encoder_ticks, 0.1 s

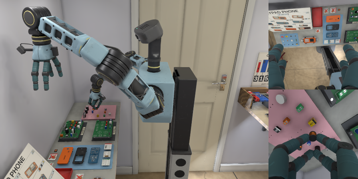R joints 95 69 -115 113 71 -69 -7, 458 -327 82, 17 -12 -98, 56 83 0, 10, tips 19 -14 131, 19 12 131, -19 6 130, -19 -6 130. L joints 153 34 -130 63 -47 115 -70, 454 295 534, 0 0 -100, 0 -100 0, 112, tips 19 66 131, 19 -66 131, -19 -66 131, -19 66 131. Torso joints 776. Base. Camera 103 998 813, 4 -91 -41, -100 -5 0
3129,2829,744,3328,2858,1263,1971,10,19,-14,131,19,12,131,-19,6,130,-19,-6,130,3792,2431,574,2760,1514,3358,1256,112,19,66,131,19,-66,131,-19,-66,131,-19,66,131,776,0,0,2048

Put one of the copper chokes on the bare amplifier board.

3116,2730,736,3426,2820,1230,2170,0,19,-6,127,19,0,126,-19,-3,126,-19,3,126,3792,2431,574,2760,1514,3358,1256,112,19,66,131,19,-66,131,-19,-66,131,-19,66,131,776,0,0,2048
